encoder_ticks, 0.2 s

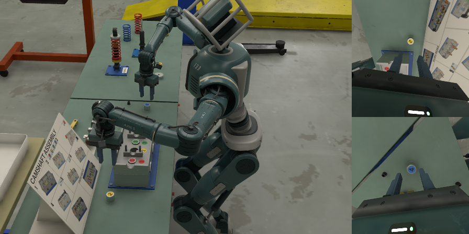R joints 109 54 -124 126 -92 69 6, 356 -218 76, 0 0 -100, -89 46 0, 46. L joints 100 75 -92 95 94 -98 100, 433 439 192, 0 0 -100, 98 -18 0, 38. Torso joints 325. Base. Camera 154 1717 1229, 2 -84 -55, -100 -4 2
3289,2663,636,3482,1005,2832,2121,46,3190,2901,1002,3128,3114,933,3187,38,325,0,0,2048

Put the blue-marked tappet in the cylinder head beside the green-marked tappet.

3256,2660,625,3476,965,2806,2165,46,3191,2901,1002,3129,3114,933,3187,38,325,0,0,2048
